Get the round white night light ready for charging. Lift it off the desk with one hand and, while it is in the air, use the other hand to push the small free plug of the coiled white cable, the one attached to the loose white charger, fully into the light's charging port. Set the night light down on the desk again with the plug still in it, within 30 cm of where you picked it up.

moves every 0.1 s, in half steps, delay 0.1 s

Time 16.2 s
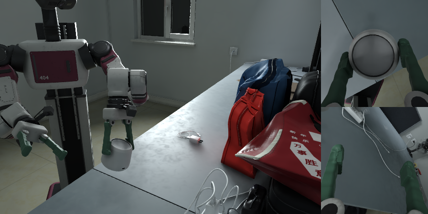C522 R423589396569524432452445432100e353604476 L466595410500593465442471424079e471574480

L443480450501468519500
L443482450501468517500
L443482450501468517500
L443482450501470517500
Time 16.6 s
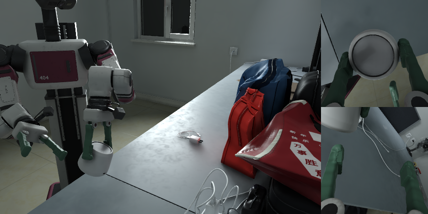C522 R423589396569524432452445432100e353604476 L453592399496594466468466412079e461565470

L446482453500472515500
L452482457500474515500
L462486466499478513500
L473490476499484509500
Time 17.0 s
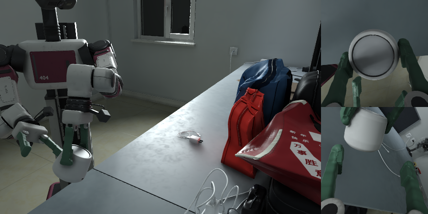C522 R423589396569524432452445432100e353604476 L441588388492594466493465407079e453555464

L487494488
L497496497498498501500
hold
hold
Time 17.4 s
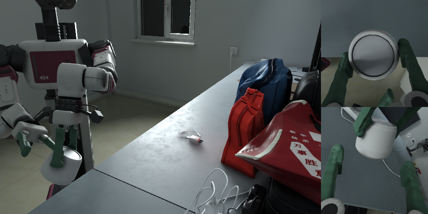C522 R423589396569524432452445432100e353604476 L439587386492593465497464407079e451553463

R500500500499500498500
hold
R506502493
R520506481
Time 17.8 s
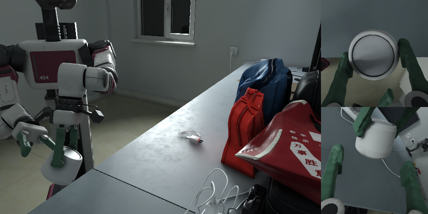C522 R423589396570523432452445432100e353604476 L439588386492593465497464407079e451553463

R529510471
R531512470
R529510471 L500500500
R529508471
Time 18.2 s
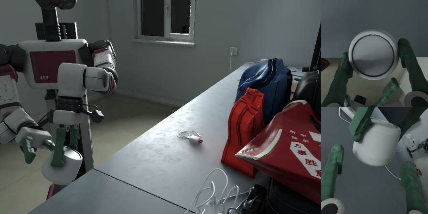C522 R429592390570523432452445432100e356599470 L439588386492593465497464407079e451553463

R528508473
R525508477
R517506484
hold
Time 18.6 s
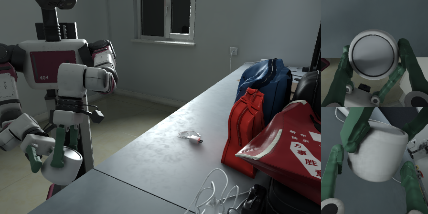C522 R435593384570523432452445432100e359594465 L439588386492593465497464407079e451553463

hold
R498498501500500500460
R500500500500500500460
R500500500500500500460
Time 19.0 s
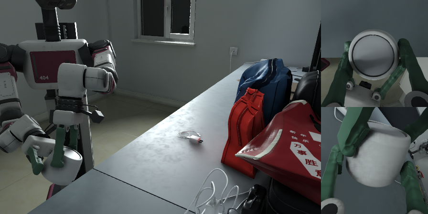C522 R436593383570523432452445432100e359594465 L439588386492593465497464407079e451553463

R500500500500500500460
R498500501500500500460
R498498501500500500490
R498498501500500500490
